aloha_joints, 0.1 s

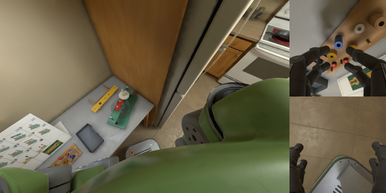R joints 0 -13 -13 19 133 26 83, -172 -260 566, -40 -25 -88, -64 76 8, 126, tips 18 -74 147, 18 74 147, -18 74 147, -18 -74 147. L joints 83 -26 62 65 148 129 -53, 185 535 926, 24 -8 -97, 30 96 -1, 29, tips 18 23 146, 18 -23 146, -18 -23 146, -18 22 146. Torso joints 831. Base. Head -20 60. Camera 92 -22 1661, 47 -17 -87, -34 -94 0
[1.443, -0.455, 1.078, 1.128, 2.585, 2.252, -0.931, 0.23, 0.018, 0.023, 0.146, 0.018, -0.023, 0.146, -0.018, -0.023, 0.146, -0.018, 0.022, 0.146, 0.000, -0.232, -0.221, 0.336, 2.330, 0.461, 1.442, 1.00, 0.018, -0.074, 0.147, 0.018, 0.074, 0.147, -0.018, 0.074, 0.147, -0.018, -0.074, 0.147, 0.831, 0.000, 0.000, 0.000, -0.348, 1.048]

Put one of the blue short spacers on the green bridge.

[1.440, -0.456, 1.078, 1.130, 2.584, 2.251, -0.927, 0.23, 0.018, 0.023, 0.146, 0.018, -0.023, 0.146, -0.018, -0.023, 0.146, -0.018, 0.022, 0.146, 0.000, -0.232, -0.221, 0.337, 2.329, 0.461, 1.442, 1.00, 0.018, -0.074, 0.147, 0.018, 0.074, 0.147, -0.018, 0.074, 0.147, -0.018, -0.074, 0.147, 0.831, 0.000, 0.000, 0.000, -0.348, 1.048]
